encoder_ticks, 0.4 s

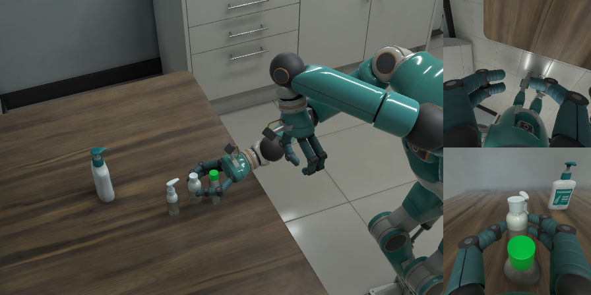R joints 67 38 -26 102 -9 -52 142, 740 -142 77, 98 10 -15, 10 -99 0, 30, tips 0 -24 144, 12 24 146, -12 23 146. L joints 158 39 -101 57 -62 115 -34, 559 103 287, -6 30 -95, 17 -94 -30, 35, tips 0 27 130, 12 -25 130, -12 -25 130. Torso joints 300. Camera 1034 960 1202, -24 -71 -66, -93 35 -4
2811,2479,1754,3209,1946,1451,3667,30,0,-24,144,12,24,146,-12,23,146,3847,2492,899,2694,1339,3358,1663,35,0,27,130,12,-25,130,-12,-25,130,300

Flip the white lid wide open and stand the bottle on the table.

2897,2515,1768,3265,2050,1345,3619,15,0,-3,136,12,7,141,-12,6,141,3847,2492,899,2694,1339,3358,1663,35,0,27,130,12,-25,130,-12,-25,130,299
